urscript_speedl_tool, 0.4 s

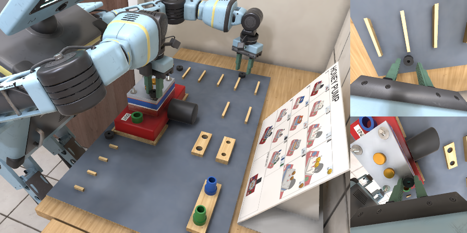R -58 483 732, 0 100 1, 82 0 -57, 28. L 291 578 1053, 0 100 0, -71 0 70, 42. Base. Camera 626, 1 62 78, 100 -1 0

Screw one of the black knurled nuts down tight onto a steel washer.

speedl(in_tool([0.000, 0.002, 0.001, -0.01, 0.01, 2.16]), a=5) # right
rq_move(205) # right
speedl(in_tool([0.000, 0.000, 0.000, 0.00, 0.00, 0.00]), a=5) # left
rq_move(158) # left
set_base([0.000, 0.000, 0.000])
